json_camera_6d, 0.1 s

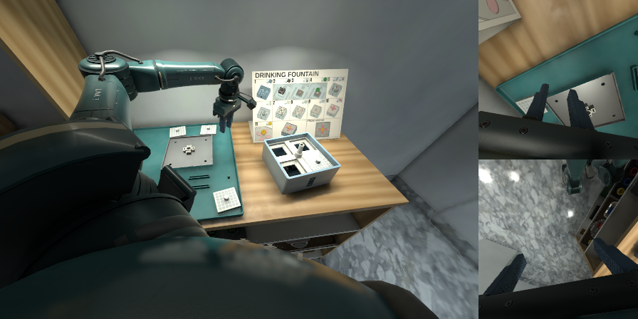R 396 178 53, 0 70 71, -73 -49 48, 110. L -54 -130 639, -14 62 77, -55 60 -59, 32. Base. Head 43 46. Camera 483, 0 -70 -71
{"right": {"position": [0.396, 0.178, 0.053], "rotation": [-0.688, 0.519, -0.508, -0.726, -0.492, 0.481], "gripper": 0.110}, "left": {"position": [-0.054, -0.130, 0.639], "rotation": [0.823, 0.507, -0.257, -0.550, 0.595, -0.587], "gripper": 0.032}, "base": [0.000, 0.000, 0.000], "head": [0.757, 0.795]}

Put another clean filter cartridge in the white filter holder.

{"right": {"position": [0.396, 0.178, 0.053], "rotation": [-0.688, 0.519, -0.508, -0.726, -0.492, 0.481], "gripper": 0.110}, "left": {"position": [-0.103, -0.142, 0.659], "rotation": [0.772, 0.559, -0.302, -0.620, 0.556, -0.553], "gripper": 0.032}, "base": [0.000, 0.000, 0.000], "head": [0.757, 0.795]}
